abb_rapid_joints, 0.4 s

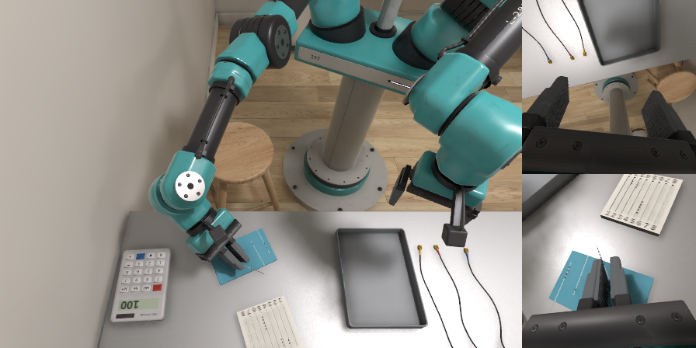R joints -3 82 23 36 68 91, 880 -56 35, 16 80 -58, 98 -20 0, 8. L joints -10 40 86 -23 59 23, 695 219 193, 0 0 -100, 0 -100 0, 94. Camera 1072 81 712, -50 -23 -84, -44 90 1
T_ROB_R: MoveAbsJ [-2.6,81.5,22.5,36.3,67.8,90.5], vmax, fine, tool0;
T_ROB_R: g_MoveTo 8.0;
T_ROB_L: MoveAbsJ [-9.7,40.5,85.8,-23.1,59.3,22.6], vmax, fine, tool0;
T_ROB_L: g_MoveTo 94.0;

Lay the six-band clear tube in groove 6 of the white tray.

T_ROB_R: MoveAbsJ [-2.3,82.8,19.7,35.9,70.4,90.4], vmax, fine, tool0;
T_ROB_R: g_MoveTo 9.0;
